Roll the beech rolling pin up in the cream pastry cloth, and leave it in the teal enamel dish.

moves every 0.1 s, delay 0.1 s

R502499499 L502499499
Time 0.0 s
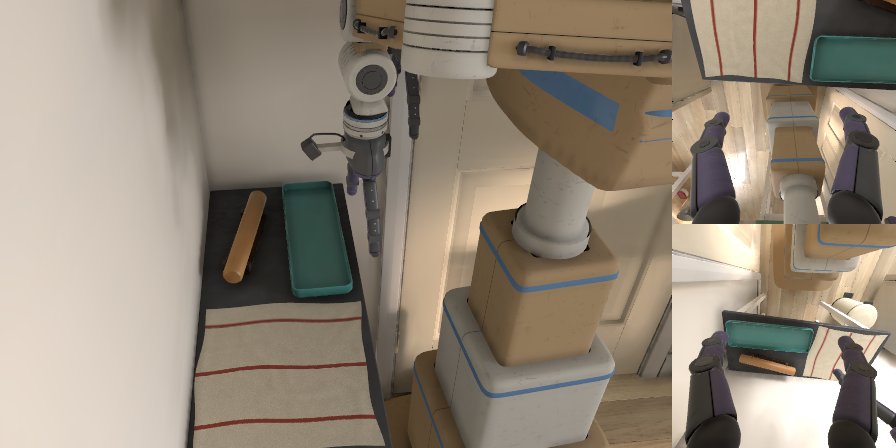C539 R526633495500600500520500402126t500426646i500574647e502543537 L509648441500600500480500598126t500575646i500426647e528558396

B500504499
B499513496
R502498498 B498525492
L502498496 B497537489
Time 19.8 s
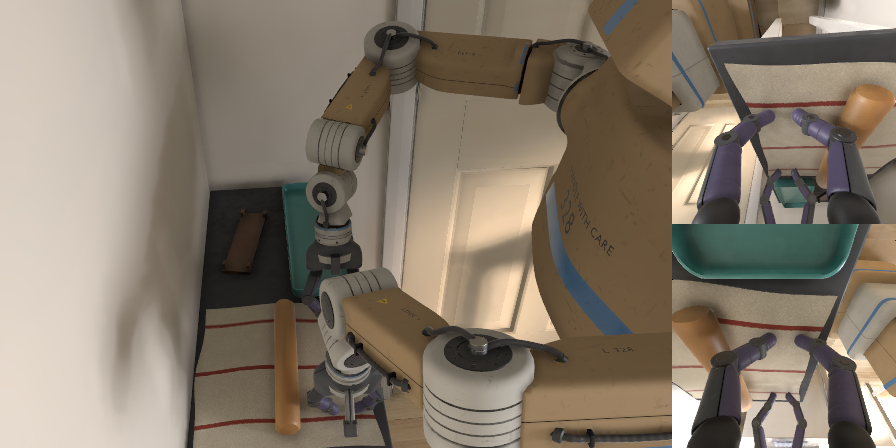C539 R498703442502597474600500509018t500485646i500519646e523612502 L502704396498597526400500491015t500515646i500483647e531615336

R498499499t500505500i500496500 L499498499t500495500i500505500
R499498500t500505500i500496500 L499499499t500495500i500505500
R499498500t500505500i500496500 L498499499t500495500i500505500
R498499500t500505500i500496500 L498499499t500495500i500506500
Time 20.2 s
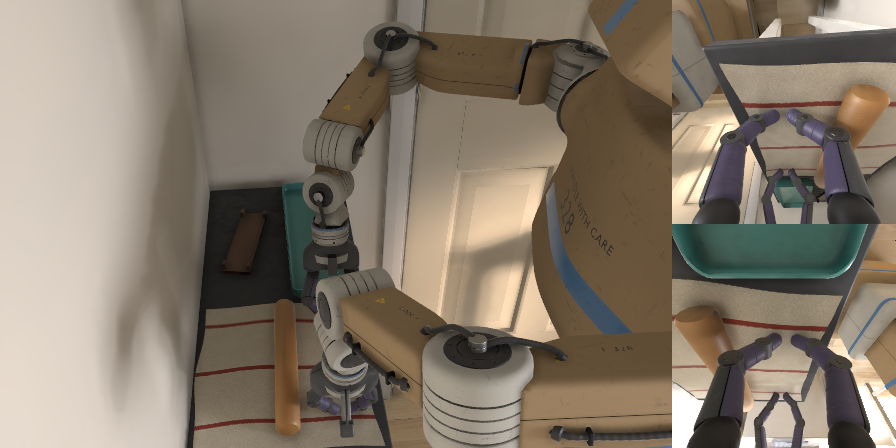C539 R497703442503597474600500509007t500491646i500514646e523612501 L501703396498597526400500491003t500509646i500489647e531615336

R498499499i500496500 L499499500i500506500
R498499499i500496500 L499500500t500497499i500504499
R499499499i500496500 L499501499t500492497i500511495
R501500499i500496500 L500501499t500488495i500517492
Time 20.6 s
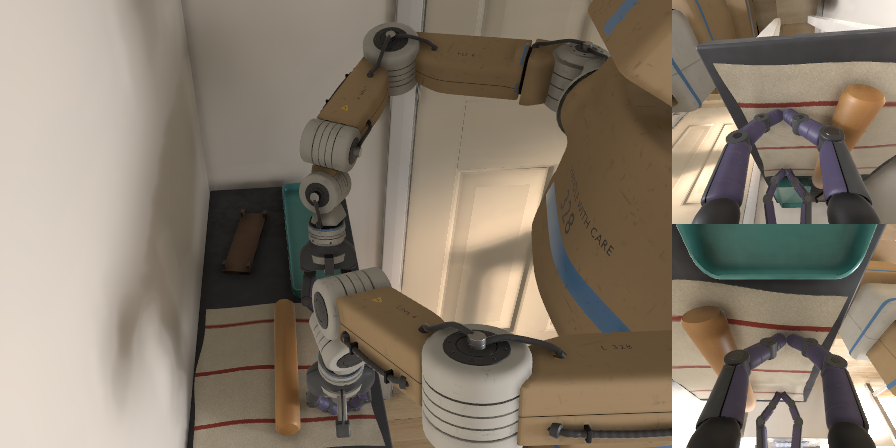C539 R496703442502597474600500509000t500495646i500511646e523612500 L500704396498597526400500491000t500506647i500492647e531615337

R501500499i500495500 Lt500486493i500521489
Ri500497500
Rt500506498i500492497
Rt500511495i500485493
Rt500514493i500480490
R502498500t500510494i500484491 Lt500490494i500516491
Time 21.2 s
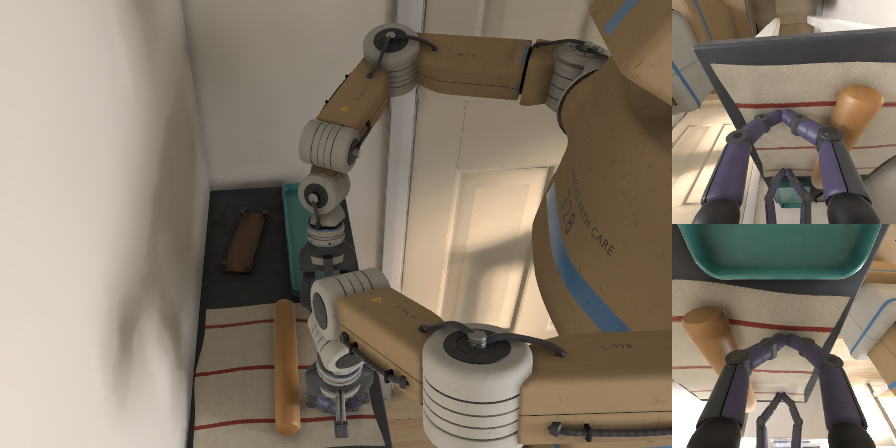C539 R496704441502597474600500509000t500496646i500508647e522613500 L500704396498597526400500491000t500504646i500493647e531615337

R502497500t500495499i500499497 L502498499t500504499i500501497
R502495499t500484500i500515500 L503495499t500516500i500484500
R504493499t500480501i500522501 L504493500t500520501i500478501
R505494500t500480501 L505494499t500519501
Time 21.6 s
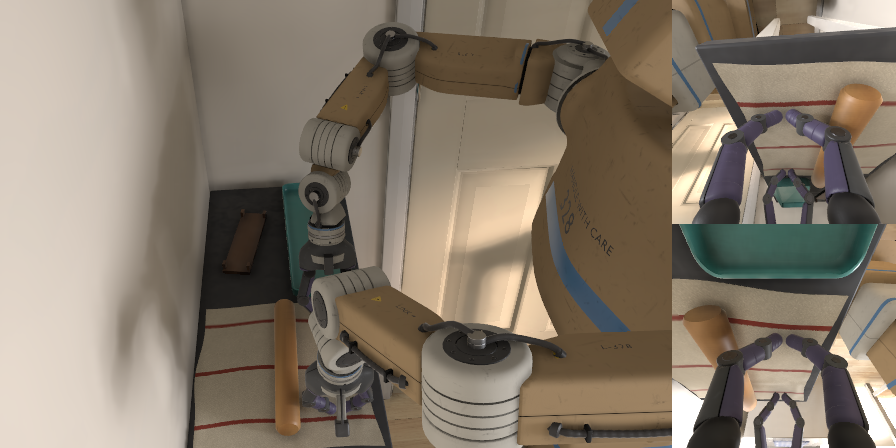C539 R496702441502597474600500509020t500482646i500518646e523612501 L500703396498597526400500491020t500518646i500482646e531614337

R506496501 L506496499t500511500
R507498501i500504500 L507498499
R508499500 L508499499
R508500500 L508499499
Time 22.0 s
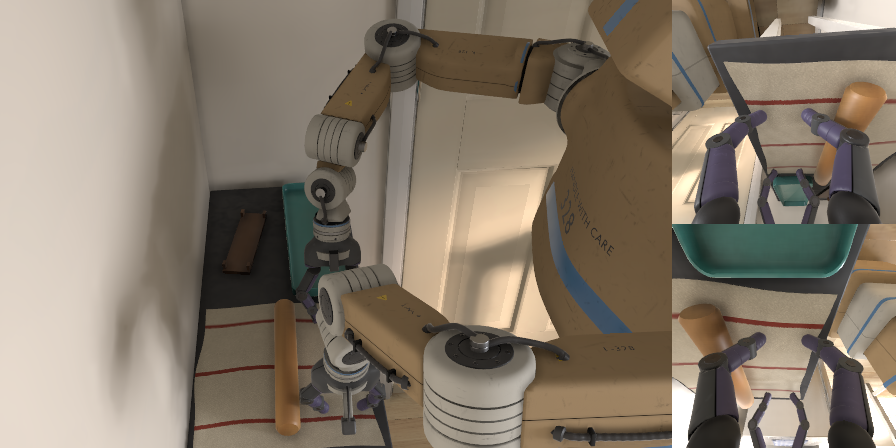C539 R499702442502597474600500509042t500470646i500529647e523612503 L503702396498597526400500491041t500529646i500472647e531614335

R507500501 L507499499
R506500500 L506500499
R503501500 L504501499
R502501500 L502502499
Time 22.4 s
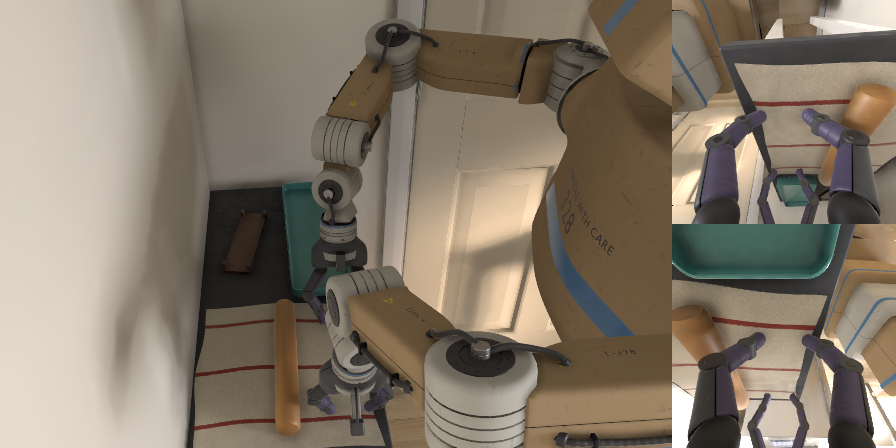C539 R501703442502597474600500509042t500470646i500529647e524612504 L505702396498597526400500491041t500529646i500471647e531614334

R502501500 L501502499
R501501499 L502502499
R501501499 L502501499
hold
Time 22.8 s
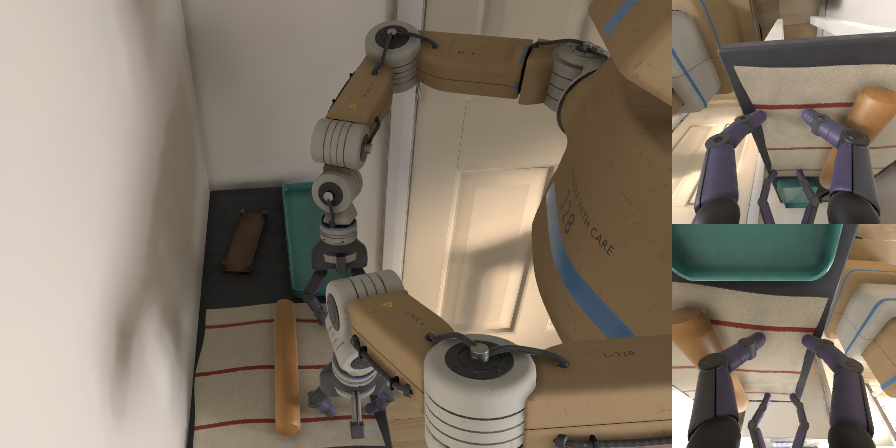C539 R501704442502597474600500509042t500470646i500529647e524613503 L505704396498597526400500491041t500529646i500472647e531615334

hold
hold
Li500499500
R501500500 L501500500
hold
R501501499 L501501500i500499500
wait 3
Rt500505500i500496500 Lt500496500i500504500
R500501499 L500501500
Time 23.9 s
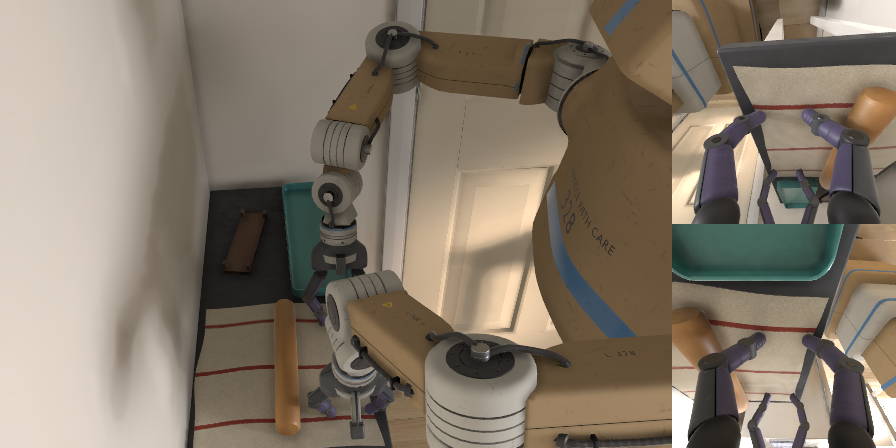C539 R501704442502597474600500509042t500471646i500529646e523613503 L504704396498597526400500491041t500529646i500471646e531615334

R499501499i500495500 L499501500t500496500
R499501500t500505500i500495500 L498501499t500496500i500504500
R498501500t500505500 L498501499t500496500i500504500
R498501500t500505500i500496500 L498501499t500496500i500504500
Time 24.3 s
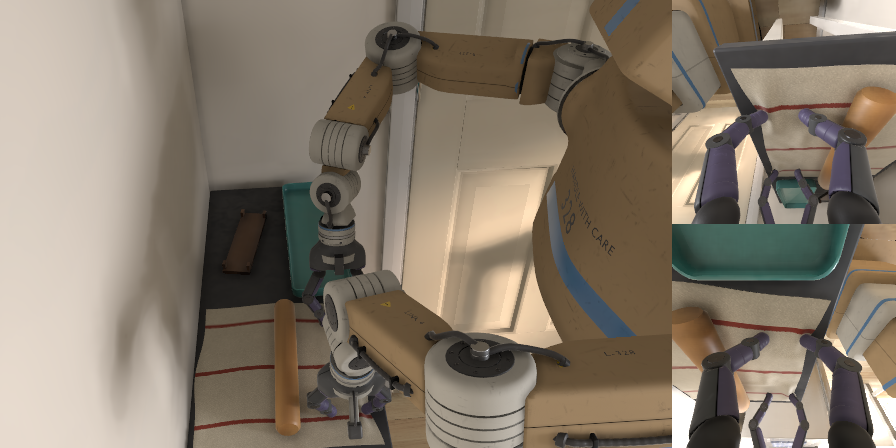C539 R500704442502597474600500509032t500476646i500525646e523613503 L503704396498597526400500491033t500524646i500474646e531615335

R499501500t500505500i500496500 L499501499t500496500i500504500
R499501500t500505500i500496500 L499501499t500496501i500504501
R499501500t500505500i500496500 L498501499i500504501
R499501500t500505500i500496500 L498501499t500496500i500499500
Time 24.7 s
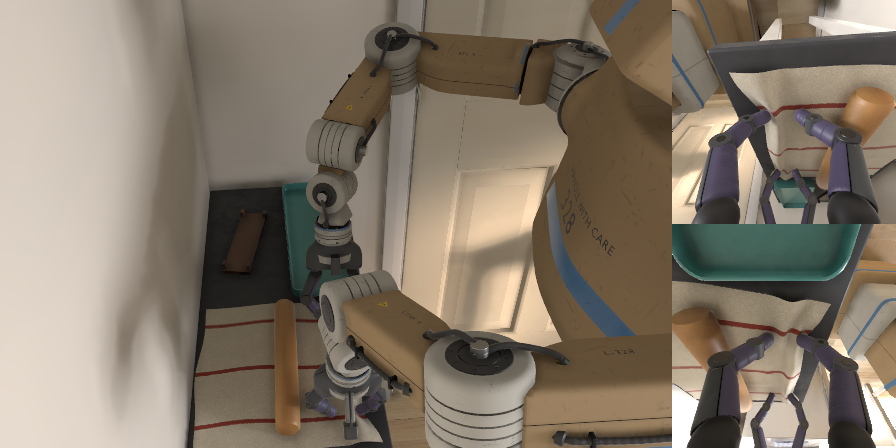C539 R498704442502597474600500509024t500481646i500522646e523613502 L502704396498597526400500491026t500520646i500477646e531615335

R499501500t500505500i500496500 L498501499t500495500
R499501500t500505500i500496500 L498501499t500495500
R500501500t500505500i500496500 L499501499t500495500
R500501500t500504500i500496500 L499501499t500496500
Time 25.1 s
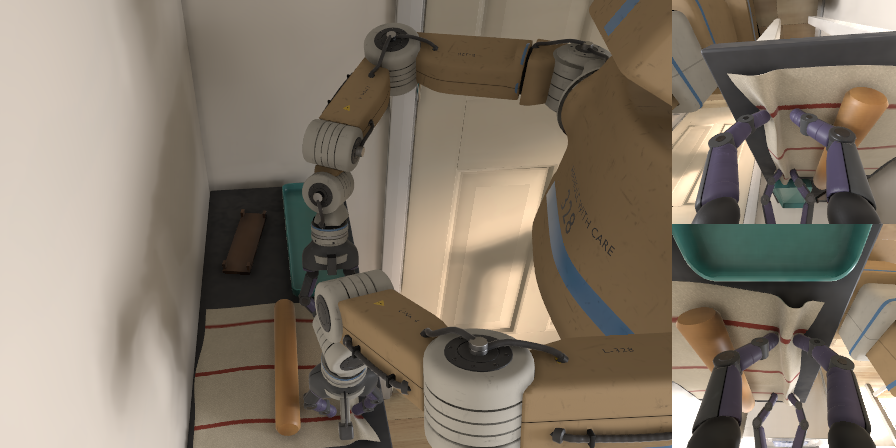C539 R497704442502597474600500509013t500487646i500517646e523613501 L501704396498597526400500491021t500514646i500476646e531615336

R500501500t500505500i500496500 L499501499t500496500
R499501500t500505500i500496500 L499501499t500496500
Rt500505500i500496500 L500501500t500496500
Rt500505500i500496500 L501501500t500496500
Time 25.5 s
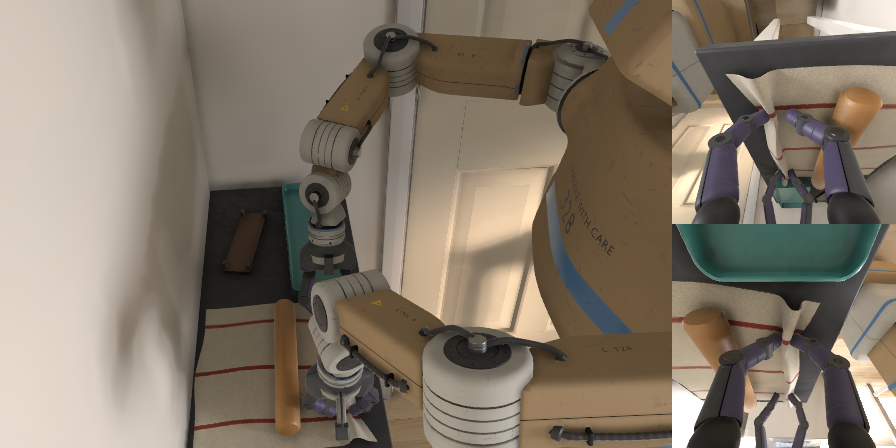C539 R495704442502597474600500509005t500491646i500513646e523613501 L500704396498597526400500491017t500510646i500476646e531615336

R503502500t500505500i500496500 Lt500496500
Rt500505500i500495500 Lt500496500
R503502500t500505500 Lt500496500
Rt500502499i500497499 Lt500496500
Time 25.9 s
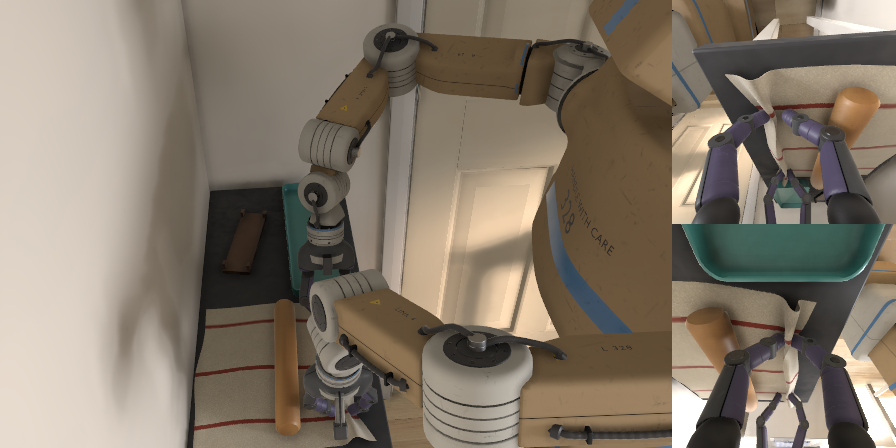C539 R495703442502597474600501509000t500495647i500511648e523613501 L499704396498597526400500491012t500505646i500476646e531615337

Rt500508496i500489495 Lt500498499i500504499
Rt500513493i500482491 Lt500494497i500512497
Rt500517492i500477489 L501499499t500490494i500519494
L501498499t500490495i500517495
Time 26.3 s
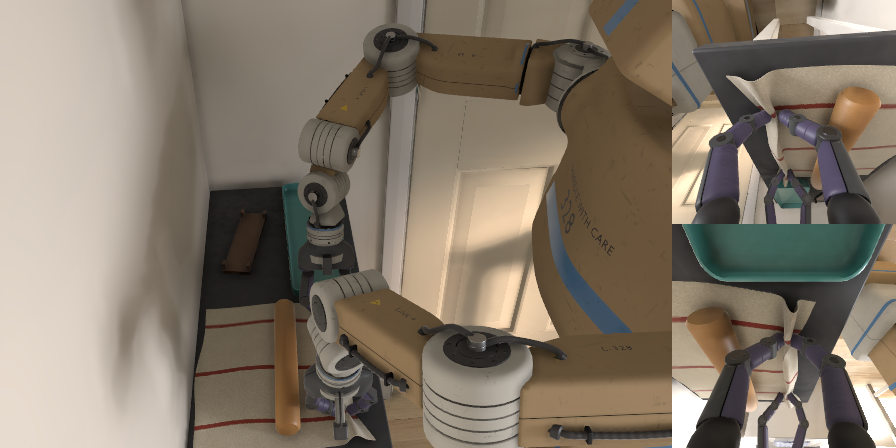C539 R495704442502597474600501509000t500495647i500511647e523613501 L499704396498597526400500491000t500499644i500483645e531615337

Rt500516492 L502499499t500493497i500511497
Lt500496499i500506499
Lt500497499i500504499
hold
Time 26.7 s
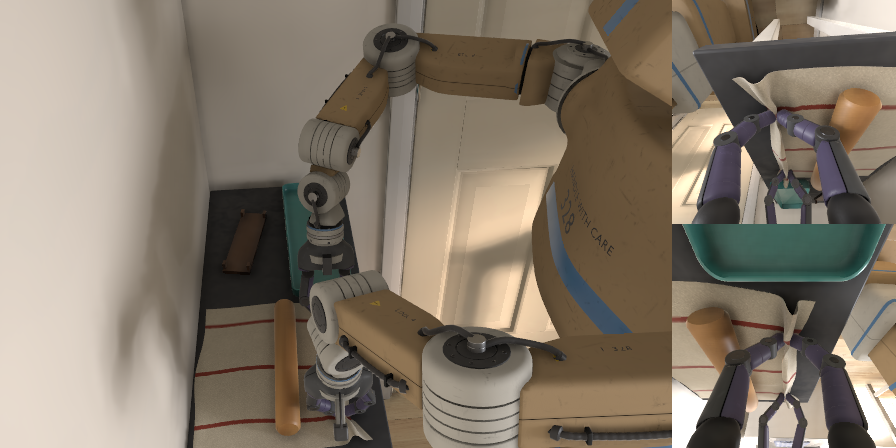C539 R495704442502597474600501509000t500495647i500511647e523613501 L499704395498597526400500491000t500499645i500483646e531615337

Lt500496499i500505499
Li500506498
Lt500496498
Lt500494497i500509497
Lt500493497i500510497
Li500511496
Lt500492496i500513496
Lt500491495i500515495
Lt500490494i500517493
Lt500489494
Li500517493
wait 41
R506499500 L504497500
R510495500 L508495500
R517494501 L516494501t500491495i500514495
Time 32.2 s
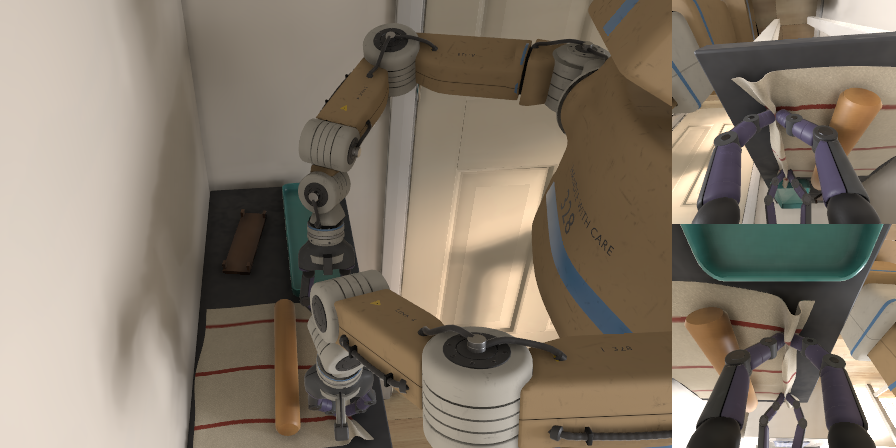C539 R496703442502597474600500509000t500495647i500511647e523613501 L500704396498597526400500491000t500498645i500483646e531615336

R524495501t500512494i500483493 L524495501t500495497i500509497
R528497501t500509496i500488495 L528497501t500496498i500507498
R528497502 L528498501
R527496502 L527497502
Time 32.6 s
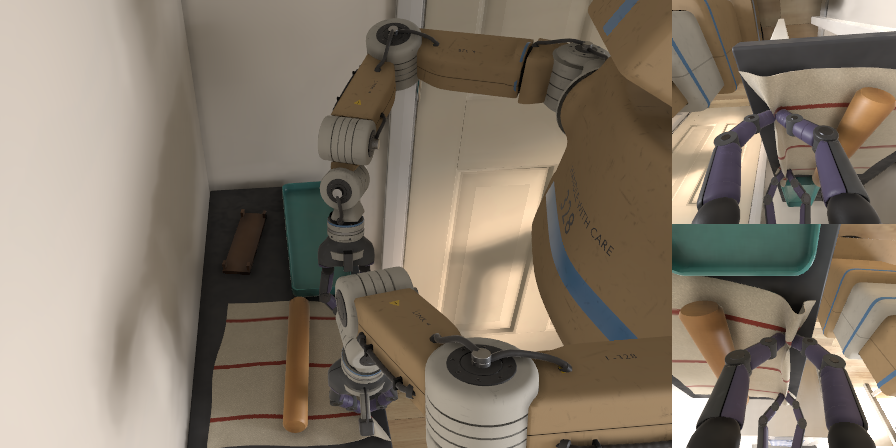C539 R505702442502597474600500509000t500495647i500511647e524613506 L509702396497597526400500491000t500499645i500483646e531615332

R525495501 L525496501
R518492500 L519492500
R510490500 L510490500
R505493500 L504493500
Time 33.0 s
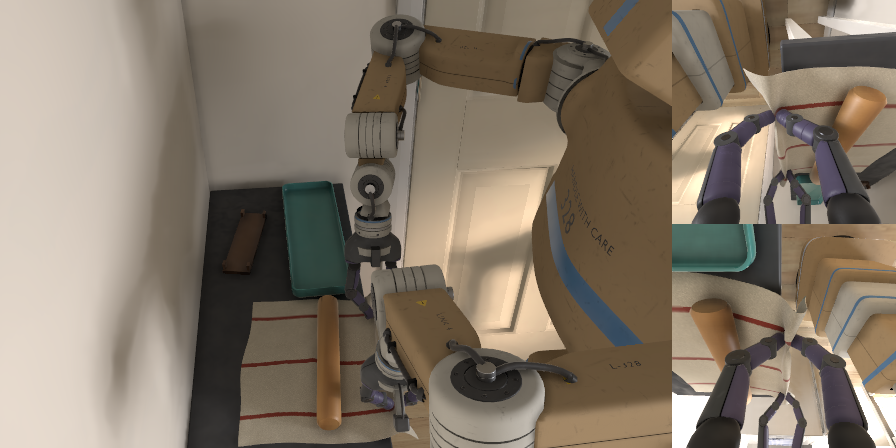C539 R515700443502597474600500509000t500495647i500511647e526612510 L519700397497597526400500491000t500499645i500483646e532614329

R502497500
hold
hold
hold
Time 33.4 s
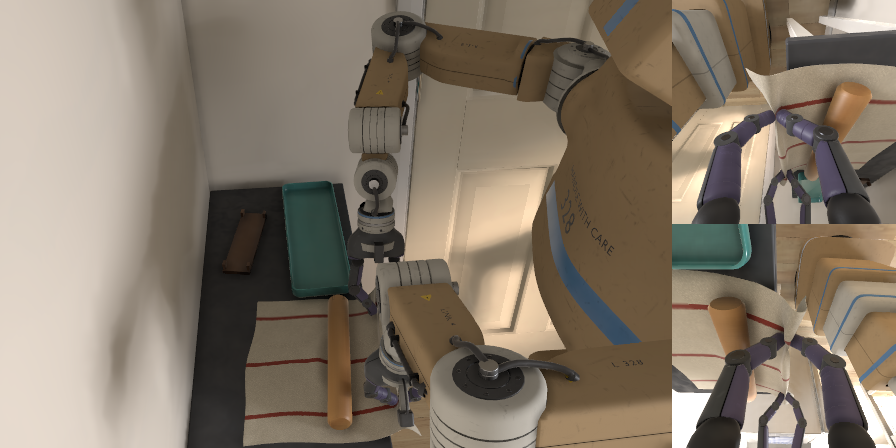C539 R516699444502597474600500509000t500495647i500511647e526611510 L520699397498597526400500491000t500499645i500483646e532614330

hold
hold
L501499500
hold
hold
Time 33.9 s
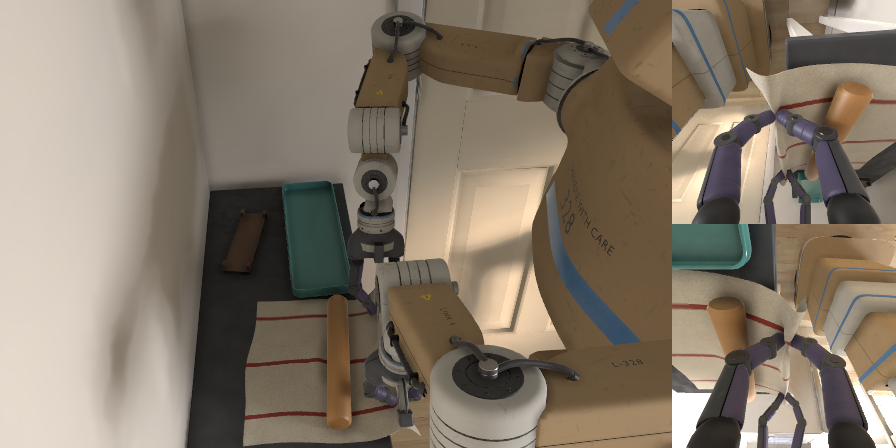C539 R516699444502597474600500509000t500495647i500511647e526611510 L520699397498597526400500491000t500499645i500483646e532614330

L502498500
hold
hold
L501499499
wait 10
L504499500
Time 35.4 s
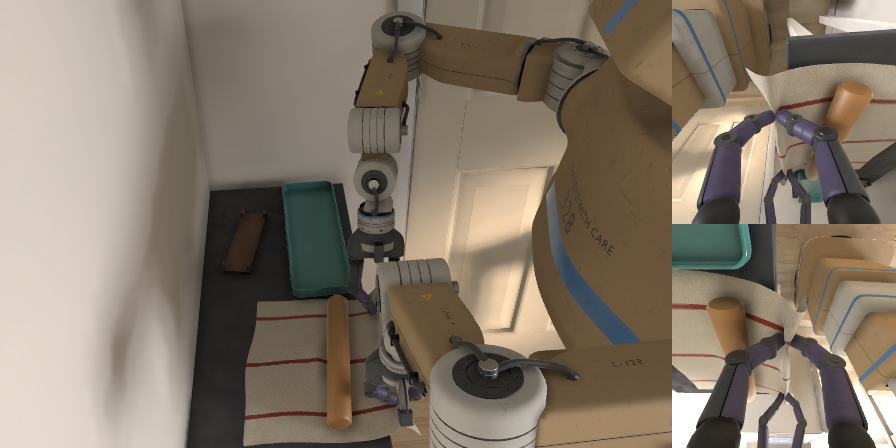C539 R516699444502597474600500509000t500495647i500511647e526611510 L520699397498597526400500491000t500499645i500483646e532614330

L508499500
L510498500
R500498499 L508497500
R495494499 L499492499
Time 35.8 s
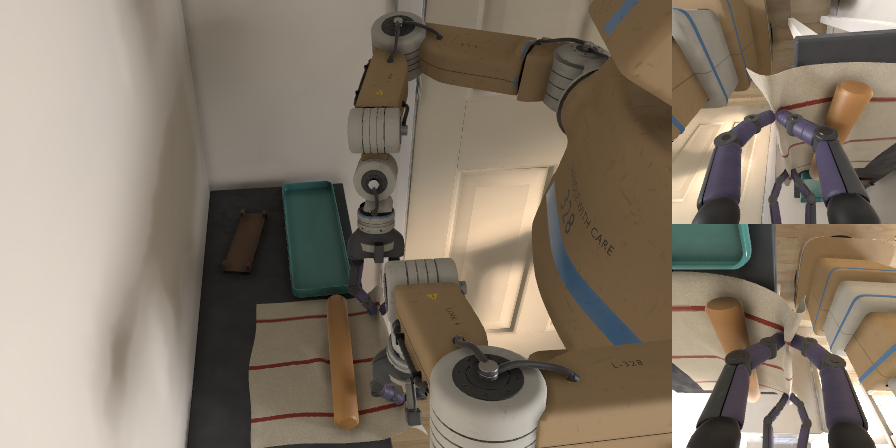C539 R515699443502597474600500509000t500495647i500511647e526611510 L523699398498597526400500491000t500499645i500483646e532614329

R490490498 L489486498
R485488498500501501500 L481482498
R481488498500501502500 L475481498500500501500
R479490498500500503500 L471484497500500503500
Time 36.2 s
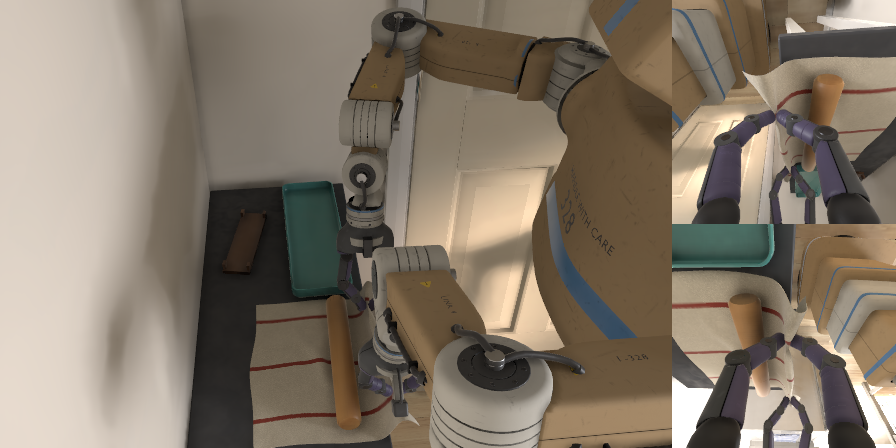C539 R509694443501597474600501508000t500495647i500511647e526609509 L514692397497597526400500491000t500499645i500483646e532609330

R477492498500500504500 L469488497500500504500
R478495497500500504500 L469494497499500504500
R478497498500500504500e497495490 L469499497499500504500
R479500498500500504500e497499490 L471503497500500505500t500495498i500508498
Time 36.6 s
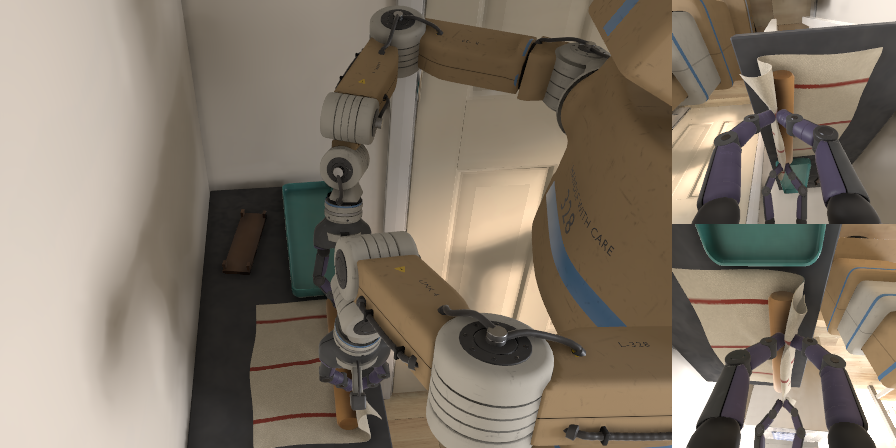C539 R498693442496596474599506508000t500495647i500511647e524607505 L500689396493597525400495492000t500499645i500483646e531607334

R480502498499500505500e498502493 L473507497500500505500t500494497i500510497
R483504498500500505500e497505494 L476510497500500505500t500492496i500512496
R486503498500500504500e497504493 L480508498500500504500t500494497i500510497e499504511
R489503498500500503500 L485508498500500503500t500495497i500508497
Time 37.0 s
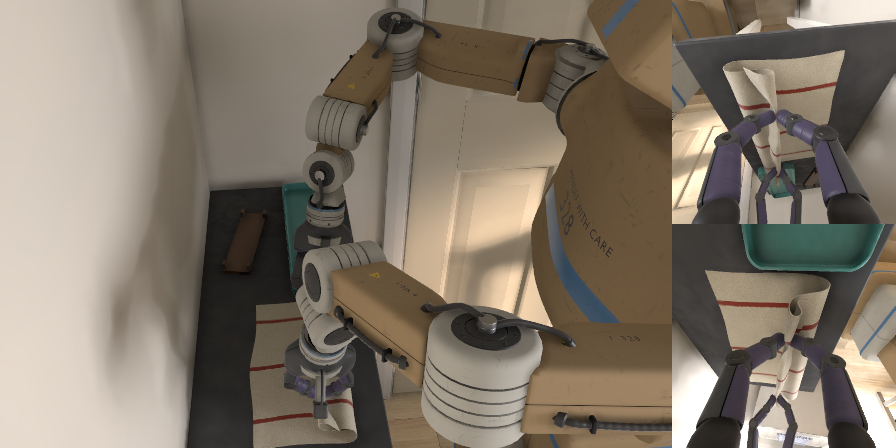C539 R489695441491596473599512509000t500495647i500511647e523608503 L488694395487596525401489492000t500499645i500483646e531609338

R493501499 L491505498500500503500i500509497
R497501500t500504498i500492497 L497503498t500500499i500507498
Rt500495499i500499499 L500499499t500510501i500503500
R502498499500500501500t500490499i500505499 Lt500516501i500501501
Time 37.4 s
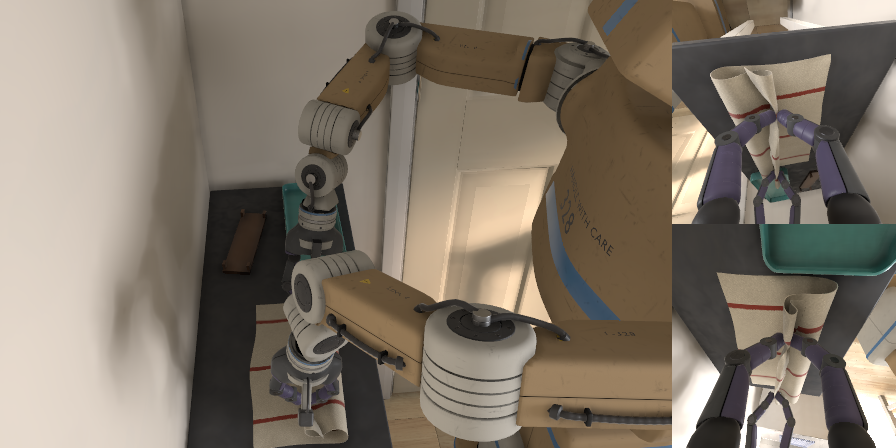C539 R487695441489596473599513509000t500493647i500510647e523608502 L485696394485596525401487492000t500502645i500485646e531610339

R502498499t500489500i500506500 Lt500515501i500499501
Rt500493500 Lt500508500
hold
hold
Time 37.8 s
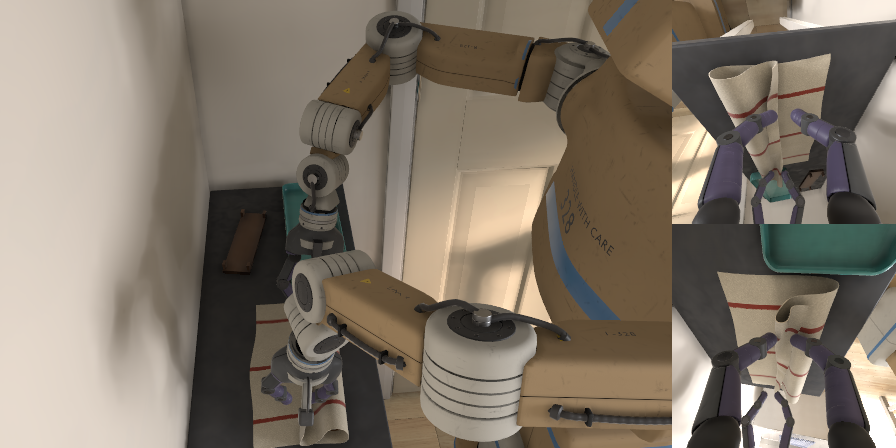C539 R487695441489596473599514509016t500483646i500515647e523608502 L485695395485596525401487492015t500516646i500485646e531610339

R501498500 L501498499500500501500
R499494499500500503500 L499495499500500503500
R497490499499501506500 L498491500500500506500
R499488499499500510500 L500488500499500510500
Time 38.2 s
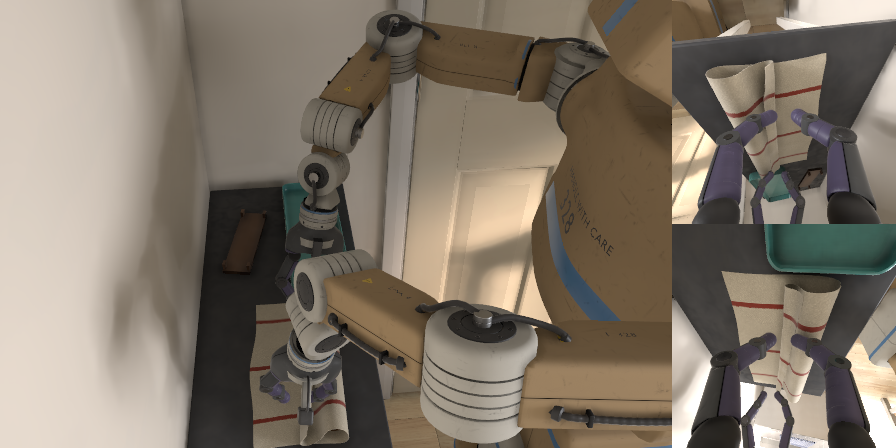C539 R486693441484595473598518508016t500483646i500516647e524607504 L484694395480595525402482492015t500516646i500485646e531609337

R502489498499500514500 L504488501498500514500
R506492497499500517500 L510491503499500516500
R509495496499500518500 L515495504499500518500
R511496496498500518500 L518497504499500518500
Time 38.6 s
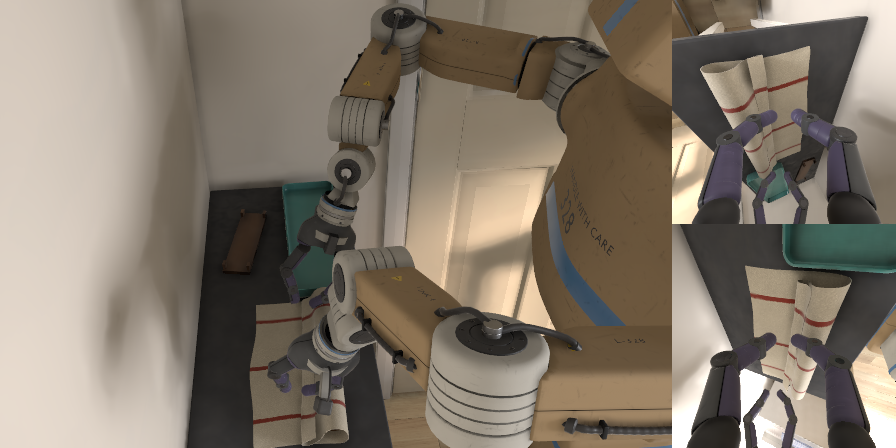C539 R487690440462588471591541508016t500483646i500516647e526608509 L487690396458588522409459493015t500516646i500484646e531607332

R512497497498500518500 L519498504499500518500
R512498497499500518500 L518498504498499518500
R511498497499500517500 L517498504499499517500
R510498497499500514500 L514498503499500514500
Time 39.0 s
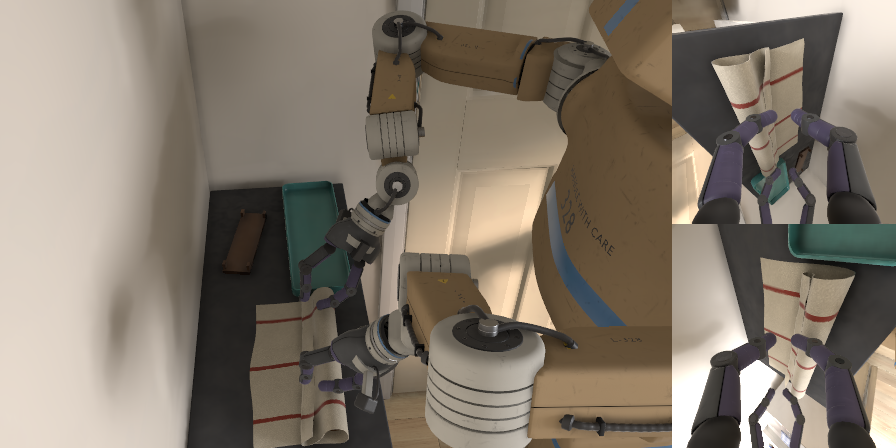C539 R491689439441575469577564507016t500483646i500516647e527613512 L494689398436574520423436493015t500516646i500484646e531609336

R507498498499501510500 L510498503499500510500
R504498498499500506500 L506498501499500505500
R503498499500500502500 L503499500500500502500
hold
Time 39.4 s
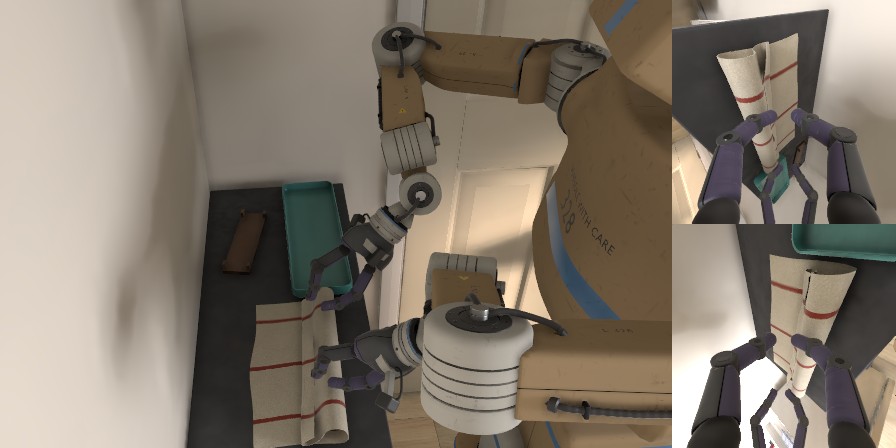C539 R493689439434568469570571506016t500483646i500516647e527617512 L496689399430568520430429494015t500516646i500484646e531611341

R501498498
R501499498 L501499499
R500504498e500504502 L501504499
R500509499500499500500e503507504 L500510498
